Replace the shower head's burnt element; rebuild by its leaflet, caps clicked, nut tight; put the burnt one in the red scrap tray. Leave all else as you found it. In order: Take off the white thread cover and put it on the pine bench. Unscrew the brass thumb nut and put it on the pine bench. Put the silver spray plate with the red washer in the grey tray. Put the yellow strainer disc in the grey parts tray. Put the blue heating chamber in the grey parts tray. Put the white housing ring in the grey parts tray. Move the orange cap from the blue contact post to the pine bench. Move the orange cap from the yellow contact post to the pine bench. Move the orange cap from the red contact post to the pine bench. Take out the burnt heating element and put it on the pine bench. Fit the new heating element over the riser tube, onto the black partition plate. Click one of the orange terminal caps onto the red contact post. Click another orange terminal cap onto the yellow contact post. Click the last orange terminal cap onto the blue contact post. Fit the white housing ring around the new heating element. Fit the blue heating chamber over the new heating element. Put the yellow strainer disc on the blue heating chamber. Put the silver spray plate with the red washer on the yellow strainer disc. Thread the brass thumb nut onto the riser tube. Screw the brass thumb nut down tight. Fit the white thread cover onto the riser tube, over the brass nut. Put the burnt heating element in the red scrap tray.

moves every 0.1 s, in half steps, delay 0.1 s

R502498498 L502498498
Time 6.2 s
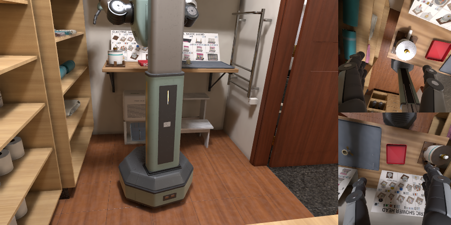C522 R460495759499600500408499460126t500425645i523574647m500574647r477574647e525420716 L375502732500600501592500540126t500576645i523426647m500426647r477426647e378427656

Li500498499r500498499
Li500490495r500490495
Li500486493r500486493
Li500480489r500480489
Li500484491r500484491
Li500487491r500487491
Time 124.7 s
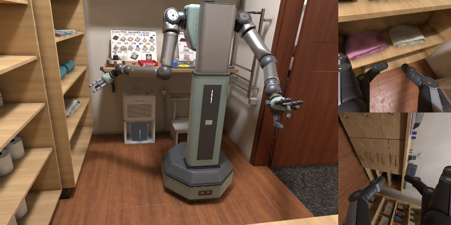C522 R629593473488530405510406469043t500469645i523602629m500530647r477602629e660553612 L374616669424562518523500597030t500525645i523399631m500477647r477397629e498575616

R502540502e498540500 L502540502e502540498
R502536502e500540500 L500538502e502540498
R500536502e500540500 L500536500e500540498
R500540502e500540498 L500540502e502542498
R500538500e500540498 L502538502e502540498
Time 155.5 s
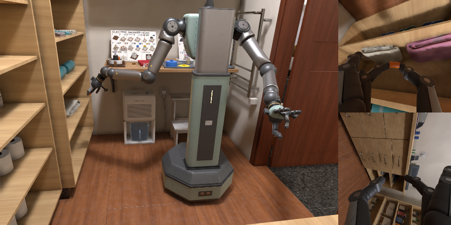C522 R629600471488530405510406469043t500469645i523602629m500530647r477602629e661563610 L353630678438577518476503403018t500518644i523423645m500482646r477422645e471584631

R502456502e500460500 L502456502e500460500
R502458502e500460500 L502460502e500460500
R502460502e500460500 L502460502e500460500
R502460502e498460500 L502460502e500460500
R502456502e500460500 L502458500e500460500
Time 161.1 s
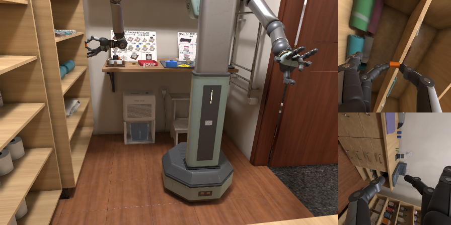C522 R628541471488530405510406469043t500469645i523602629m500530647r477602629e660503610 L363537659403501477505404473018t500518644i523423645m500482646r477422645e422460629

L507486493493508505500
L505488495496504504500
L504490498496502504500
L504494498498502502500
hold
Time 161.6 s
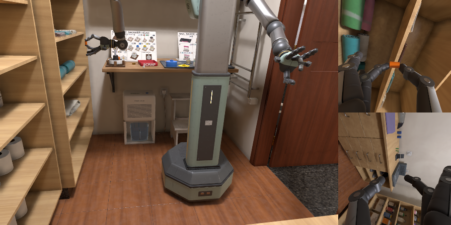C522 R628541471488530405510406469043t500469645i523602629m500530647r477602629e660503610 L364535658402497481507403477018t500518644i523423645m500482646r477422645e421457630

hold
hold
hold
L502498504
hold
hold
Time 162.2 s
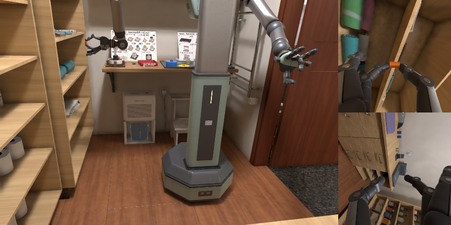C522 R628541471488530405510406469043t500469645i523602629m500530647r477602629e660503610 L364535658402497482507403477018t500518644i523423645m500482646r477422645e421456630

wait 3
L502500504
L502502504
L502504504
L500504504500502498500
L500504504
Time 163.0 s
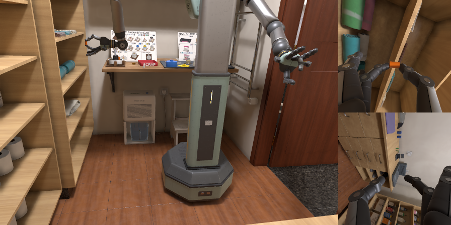C522 R628541471488530405510406469043t500469645i523602629m500530647r477602629e660503610 L364536658402497482507403477018t500518644i523423645m500482646r477422645e421457631

L502506502500500498500
L502508504500500496500
L500510504
L500510504500500498500
L499510506500500496500
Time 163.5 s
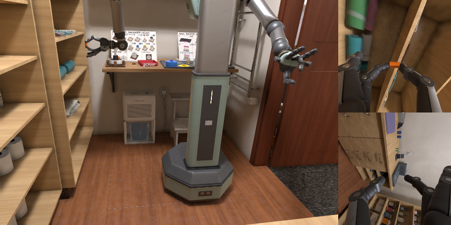C522 R628541471488530405510406469043t500469645i523602629m500530647r477602629e660503610 L363538658402500482504403476018t500518644i523423645m500482646r477422645e421457632

L500512504
L500514504500502496500
L499514506501502494500
L499514506501502494500
L502516504500502496500
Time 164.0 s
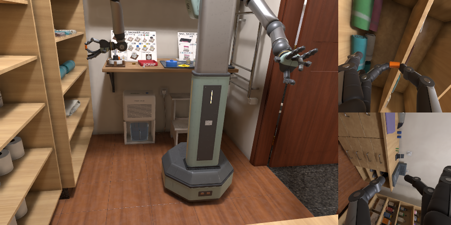C522 R628541471488530405510406469043t500469645i523602629m500530647r477602629e660503610 L363542659401504483501403476018t500518644i523423645m500482646r477422645e421458633

L501514506500502496500
L501516506501502494500
L499516506501502492500
L499516506501502492500
L501518506501502494500
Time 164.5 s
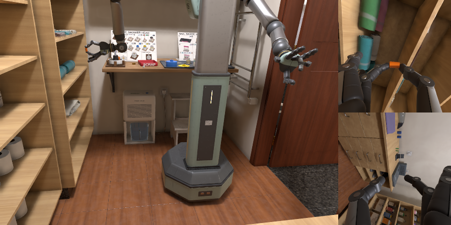C522 R628541471488530405510406469043t500469645i523602629m500530647r477602629e660503610 L362547660402509485495403475018t500518644i523423645m500482646r477422645e421459635

L501520506501504492500
L501522506501504490500e498492504
L501522506501504490500e500496496
L503524506501506490500e503506492
L503522506501508490500e503508494
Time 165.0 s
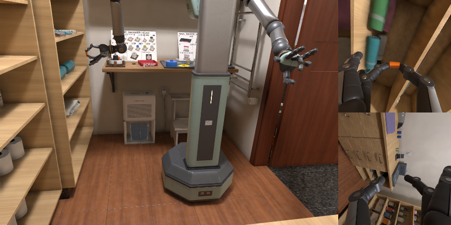C522 R628541471488530405510406469043t500469645i523602629m500530647r477602629e660503610 L362553661402517488487404474018t500518644i523423645m500482646r477422645e421459636

L503520506501508490500e503510490
L501520508501508488500e504510484
L501526508500510486500e504506484
L505542513501516476500
L510558519500526464500
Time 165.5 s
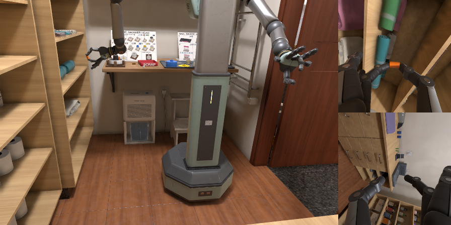C522 R628541471488530405510406469043t500469645i523602629m500530647r477602629e660502610 L362561663404528495474407475018t500518644i523423645m500482646r477422645e422462633

L516562520497532457500
L516554516495532457500
L519546512493532457500
L519538512491532459500
L519534512489534460500
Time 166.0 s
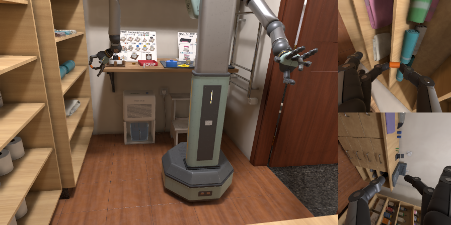C522 R628541471488530405510406469043t500469645i523602629m500530647r477602629e660502610 L366577668423561518437423490018t500518644i523423645m500482646r477422645e420455634

L519528510486532464500
L519522508486530466500
L519518508486528468500e498490504
L519516508485528474500e498494502
L519514508485526476500e498500500
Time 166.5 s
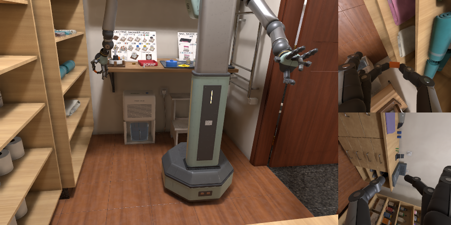C522 R628541471488530405510406469043t500469645i523602629m500530647r477602629e660502610 L372585670454585527417448521018t500518644i523423645m500482646r477422645e419450637

L519510506484524478500e498500500
L517506508486522482500e500502500
L519506506486520484500e500506502
L517502506486518484500e500506502
L515500506486516486500
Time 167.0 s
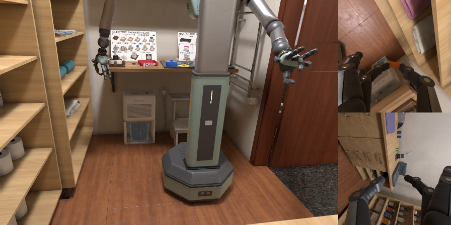C522 R628541471488530405510406469043t500469645i523602629m500530647r477602629e660503610 L377589671477595522417469546018t500518644i523423645m500482646r477422645e419451637

L515500506487516488500
L518502504489514489500
L515500506489512491500
L514496504489512493500e501508506
L514496504491512493500e499506506
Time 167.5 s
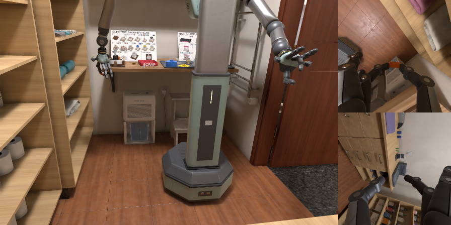C522 R628541471488530405510406469043t500469645i523602629m500530647r477602629e660502610 L381589672490599513421484560018t500518644i523423645m500482646r477422645e420453638

L513494506491510493500e499504508
L514496504491508495500e499502510
L511494505493508495500e499502510
L511496505493508495500e499504510
Re502500500 L512496503494508497500e499500512
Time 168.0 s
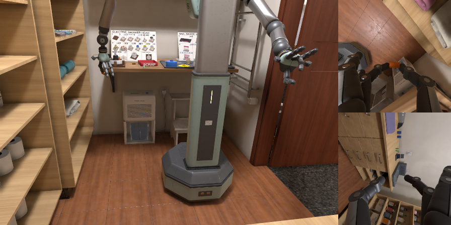C522 R628541471488530405510406469043t500469645i523602629m500530647r477602629e660502610 L385588672497600506427494568018t500518644i523423645m500482646r477422645e419453639

L509496505494506497500
L509492505496506498500
L508494503496504498500
L506496501496502498500
R502500502 L504496504498502500500
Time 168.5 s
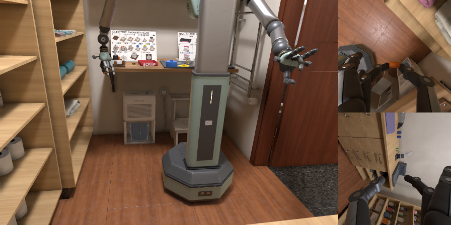C522 R628541471488530405510406469043t500469645i523602629m500530647r477602629e660502610 L387588672499600501430499572018t500518644i523423645m500482646r477422645e419453641

hold
L502498502
hold
hold
L526482519
L552466536
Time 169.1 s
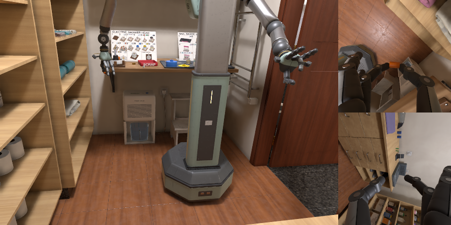C522 R628541471488530405510406469043t500469645i523602629m500530647r477602629e660502610 L388587672500600500431500572018t500518644i523423645m500482646r477422645e419453641

L569456548
L578450556
L582448558498500498500
L579450560
L573456565
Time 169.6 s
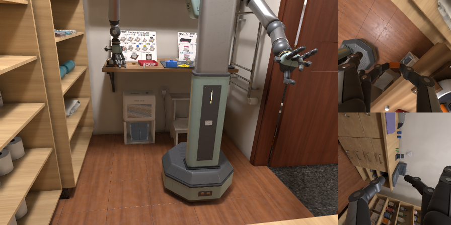C522 R629542471488530405510406469043t500469645i523602629m500530647r477602629e660502610 L408574686500600500431500572018t500518644i523423645m500482646r477422645e419448637

L570462573
L563472584
L550484589
L539496595e501528579
L531506596e506526585
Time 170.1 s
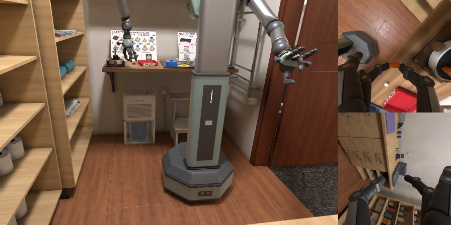C522 R628541471488530405510406469043t500469645i523602629m500530647r477602629e660502610 L425566707500600500431500572018t500518644i523423645m500482646r477422645e419451646

L524516589e510526582
L520528571
L514534550
L509538525
L505540509
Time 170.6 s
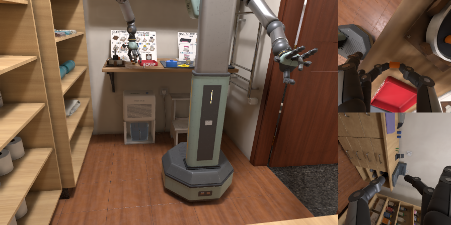C522 R628541471488530405510406469043t500469645i523602629m500530647r477602629e660502610 L430574727501600499431501572018t500518644i523423645m500482646r477422645e423460668

L502536502
L502522500
L500506500
hold
hold
hold
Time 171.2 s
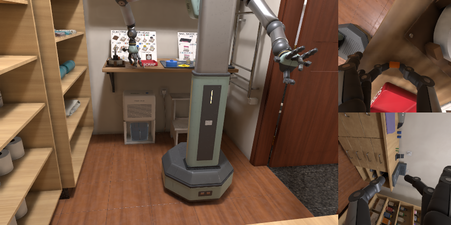C522 R628541471488530405510406469043t500469645i523602629m500530647r477602629e660502610 L430580727500600500431500572018t500518644i523423645m500482646r477422645e424462670

hold
L502504500
L502510500
L504512500
L504512500
hold
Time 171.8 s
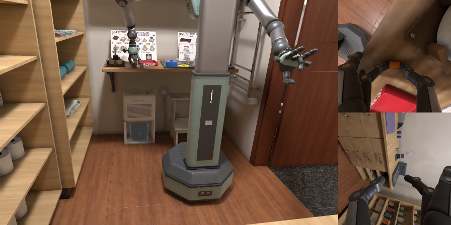C522 R628541471488530405510406469043t500469645i523602629m500530647r477602629e660502610 L430582727501600500431501572018t500518644i523423645m500482646r477422645e424463670

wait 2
Lt500494498m500508498
Lt500498499m500503499
Lt500501500m500499500
hold
Lt500501500m500499500
Lt500502500m500499500
Lt500504500m500497500
Lt500506501m500494501
Lt500507501m500494501
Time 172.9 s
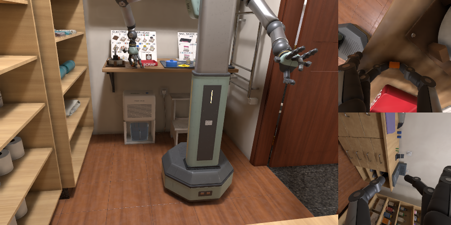C522 R628541471488530405510406469043t500469645i523602629m500530647r477602629e660502610 L430582727500600500431500572023t500520643i523423645m500480646r477422645e424464670

Lt500507501m500494501
Lm500494501
Lt500506501
Lm500495501
Lt500504501
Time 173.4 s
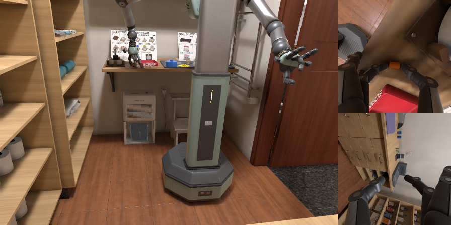C522 R629541471488530405510406469043t500469645i523602629m500530647r477602629e660502610 L430582727500600500431500572031t500524644i523423645m500476646r477422645e424464670

Lt500504502i500475484m500498501r500477485
Lt500499500i500477486m500505499
L500502500t500495499i500486492m500510497r500486491
L500496500t500493499i500506504m500513497r500504503
L500486500t500493499i500506505r500507505
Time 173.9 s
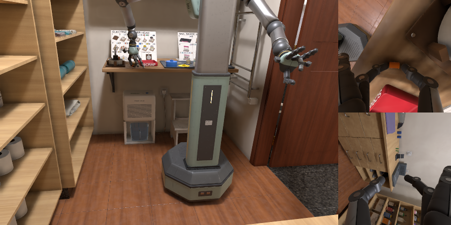C522 R629541471488530405510406469043t500469645i523602629m500530647r477602629e660502610 L430582727500600500431500572025t500524644i523402633m500481644r477403633e424464670

L500470502t500502502i500493494m500494503r500493495
L502464500t500504502m500491503
L502476498t500505502i500494495m500491503
L502490500t500502501i500496496m500496501
L502498502t500501500i500496496m500500499
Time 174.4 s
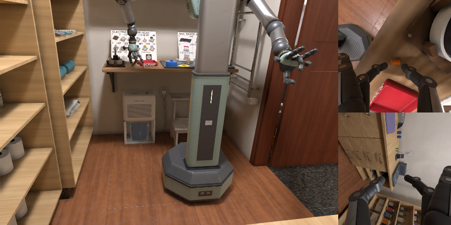C522 R628541471488530405510406469043t500469645i523602629m500530647r477602629e660502610 L430576727500600500431500572031t500525645i523401632m500476647r477398630e423461668

Li500496496m500501499
Li500497498
L502498500502506502500t500498499i500497497m500502500
L504494498511534513500t500497499m500503499
L506490497519562526500t500493498i500501500m500508498r500502502
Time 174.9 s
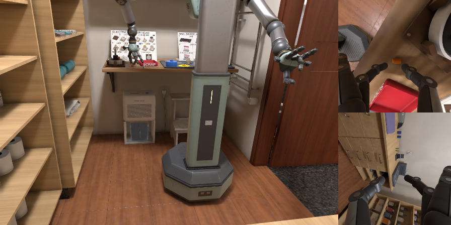C522 R628541471488530405510406469043t500469645i523602629m500530647r477602629e660502610 L430576727497600503440495579029t500524645i523399630m500478646r477398630e422460666

L509488495520574537500t500499500i500498499m500500501r500500499
L509488495515576540500t500497499i500499500m500504499r500501500
L506488497511574542500t500502501i500498499m500498501r500499499
L506492497508572547500r500496496
L506492497504568551500r500496496
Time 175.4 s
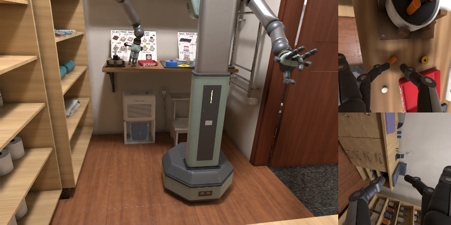C522 R628541471488530405510406469043t500469645i523602629m500530647r477602629e660502610 L431573727473593526505474597023t500521644i523397629m500481646r477401633e421458658

L508492497500564550500r500496496e499500490
L508496497498556548500r500498498e500502500
L506500499497548546500m500499500
L504504498495540542500
L504512500496528530500
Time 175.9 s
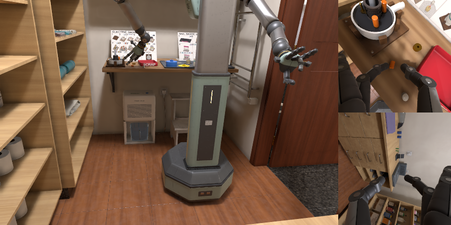C522 R628541471488530405510406469043t500469645i523602629m500530647r477602629e660503610 L432572726452574546565495576026t500523645i523398629m500479646r477401633e421460657

L502518500498514518500r500498498
L502512502501506506500
hold
hold
Lr500497498
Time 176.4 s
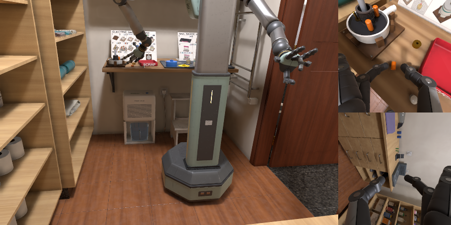C522 R628541471488530405510406469043t500469645i523602629m500530647r477602629e660502610 L432575726449571549570500572026t500523645i523398629m500479646r477403634e422462659

hold
Lr500496497
Lr500496496
hold
Lr500497497
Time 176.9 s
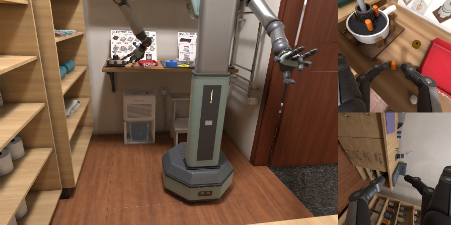C522 R628541471488530405510406469043t500469645i523602629m500530647r477602629e660502610 L432574726450571549570500572026t500523645i523398629m500479646r477400631e422463659

L502500502498500500500t500499500m500501500r500497497
L502500504489500495500t500497499m500505499r500497498
L499498506481498488500t500499500m500501500r500497497
L498496504478498485500r500496497
L495498505472496483500r500498498
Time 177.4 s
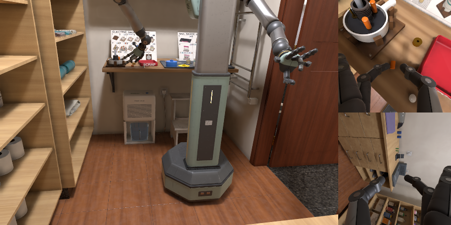C522 R628541471488530405510406469043t500469645i523602629m500530647r477602629e660503610 L432575727454578543570502572022t500521645i523398629m500481646r477399630e421461659

L495498507466496480500
L495496507462496477500
L493498505462496477500r500498498
L495498507462494477500
L495496509462494477500
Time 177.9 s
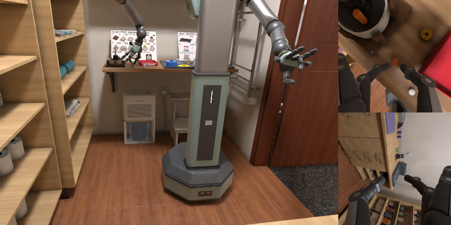C522 R628541471488530405510406469043t500469645i523602629m500530647r477602629e660503610 L430575727470594514569511572024t500522645i523398629m500480646r477400631e422459666

L495496509462496477500
L497498510464498478500
L499498508478498485500
L502498504491498495500
hold
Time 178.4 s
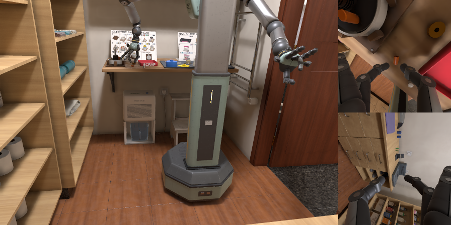C522 R628541471488530405510406469043t500469645i523602629m500530647r477602629e660502610 L429574729487598486569519570024t500522645i523398629m500480646r477399631e427461680

hold
hold
hold
hold
hold
hold
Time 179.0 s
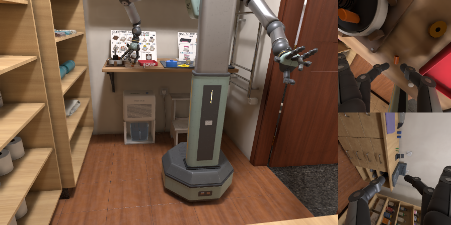C522 R628541471488530405510406469043t500469645i523602629m500530647r477602629e660503610 L430574728487598486569519570024t500522645i523398629m500480646r477399631e427461681

hold
hold
L502500496517502512500t500501500m500499500
L505502495534504522500
L505502491539504525500
L507502491541504525500
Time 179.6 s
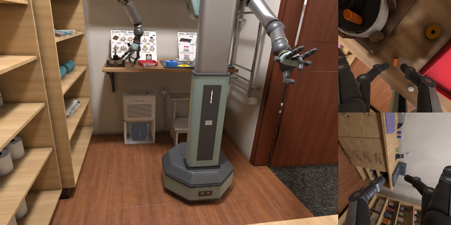C522 R628541471488530405510406469043t500469645i523602629m500530647r477602629e660503610 L430575728476597502568515571025t500522645i523398629m500480646r477399631e425460675

L507502493541504525500
L507504495539504525500
L504504496536504522500
L504504496532502522500
L504504496530502520500
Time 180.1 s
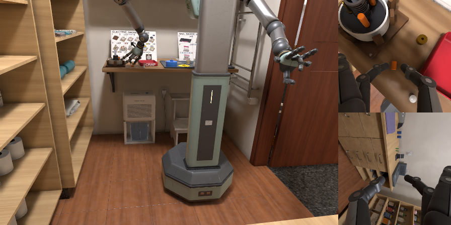C522 R628541471488530405510406469043t500469645i523602629m500530647r477602629e660503610 L430576727457583535569505572025t500522645i523398629m500479646r477399631e421461661

L503508494526502517500
L501512494519502512500
L500520498511502507500
L500524500
L502524502
